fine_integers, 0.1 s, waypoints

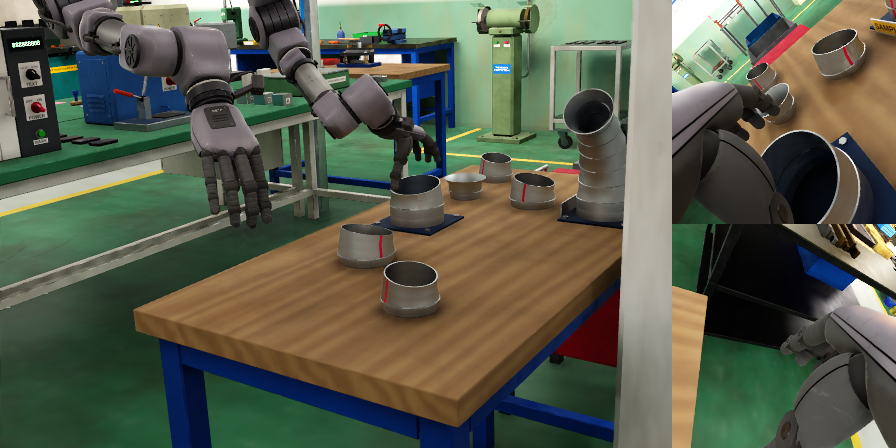R 623 1 215, 0 0 -100, 100 0 0, 96, tips 15 -12 123, 26 105 124, 5 106 125, -16 106 122, -40 102 103. L 206 497 114, -11 15 -98, 44 -88 -18, 96, tips 15 23 118, 28 -121 115, 5 -120 117, -17 -117 116, -42 -111 97. Base. Camera 1634 -311 485, -88 39 -28, 42 91 -5
62252,82,21489,-22213,-22211,0,9600,1502,-1203,12307,2592,10541,12444,500,10633,12533,-1610,10617,12174,-3972,10202,10319,20589,49744,11358,-28868,-6948,1104,9600,1498,2335,11762,2763,-12057,11492,500,-12016,11699,-1718,-11662,11557,-4182,-11141,9665,0,0,0

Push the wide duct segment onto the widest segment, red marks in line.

62278,58,21497,-22219,-22211,-8,9600,1499,-1201,12307,2592,10539,12445,500,10631,12533,-1610,10615,12175,-3972,10200,10320,27642,41176,11646,-29918,-7576,891,9600,1517,2443,11705,2752,-11703,11731,500,-11850,11811,-1733,-11691,11538,-4194,-11247,9604,-16,20,2
